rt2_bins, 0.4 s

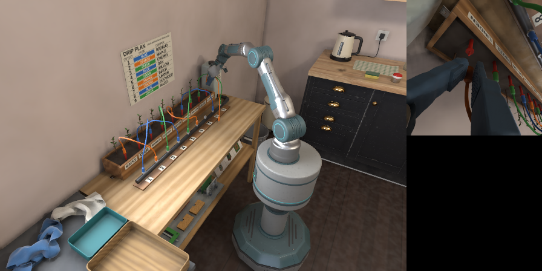R 570 -479 185, 43 16 -89, -24 97 5, 12. Base. Camera 170 1177 1001, 21 -78 -60, -97 -25 -1

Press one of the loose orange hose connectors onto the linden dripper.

0 131 127 114 129 127 126 255 128 128 128
